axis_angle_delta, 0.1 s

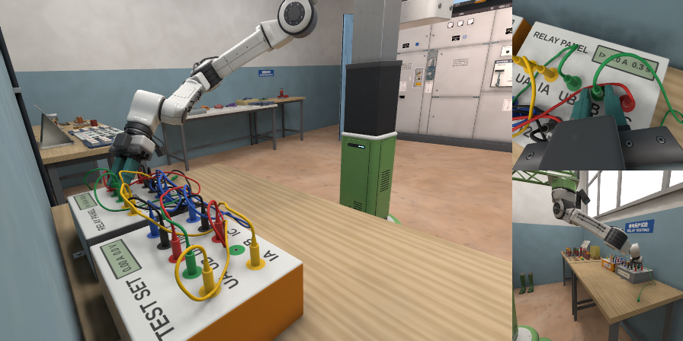R 948 33 120, 54 38 -75, 58 -81 1, 22. Base. Camera 1010 742 335, -52 -80 -31, -83 56 -6

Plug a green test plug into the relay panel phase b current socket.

position: -1.2 -1.0 4.1; rotation: 0.33 -0.93 -0.17 0.2; gripper: 2.2
base: 0.0 0.0 0.0
